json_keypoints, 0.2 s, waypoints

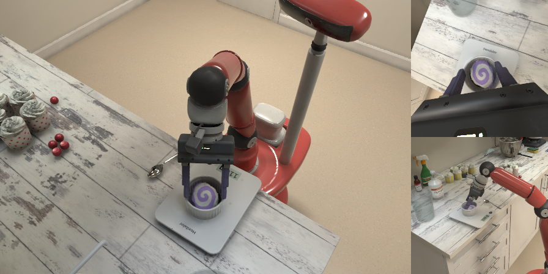R 530 175 981, 42 29 -86, 56 -83 0, 67. Camera 831 401 1596, -52 -39 -76, -60 80 0
{"arm": {"points": [479.1, 139.9, 1083.6, 505.4, 210.7, 980.7, 554.4, 138.8, 980.5]}}

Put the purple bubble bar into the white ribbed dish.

{"arm": {"points": [474.0, 137.1, 1091.5, 501.2, 207.8, 988.7, 549.6, 135.5, 988.7]}}
